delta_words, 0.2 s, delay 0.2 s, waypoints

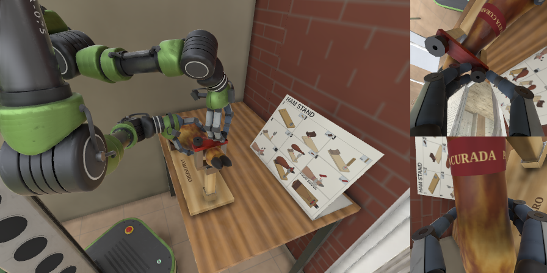R -29 455 572, 78 62 12, -49 72 -50, 78, tips 0 -43 145, 12 49 146, -12 55 146. L 49 341 456, 10 98 -15, 54 7 84, 25, tips 0 21 143, 12 -21 146, -12 -21 145. Base. Camera 646, 0 61 79, 100 0 0

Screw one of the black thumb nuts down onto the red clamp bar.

R left 1 up 5 near 1 tipaway 0 close 14t500529494i500469496m500466497 L left 1 up 2 near 1 tipaway 1 ccw 62 close 2t500500502i500502501m500502501 B500500501
